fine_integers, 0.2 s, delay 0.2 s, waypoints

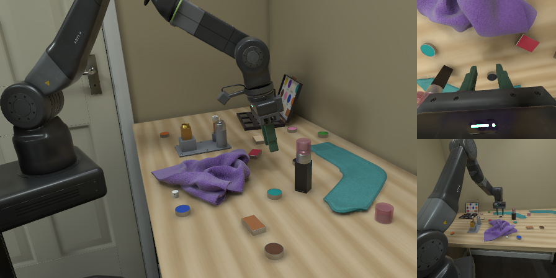R 512 -407 72, 15 -9 -98, 50 87 0, 38. Base. Camera -64 -1005 391, 52 79 -34, 82 -57 -8
51152,-40741,7179,7710,28664,-658,3769,0,0,0

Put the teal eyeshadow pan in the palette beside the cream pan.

43785,-47793,6179,6378,29044,-598,3769,28,75,0
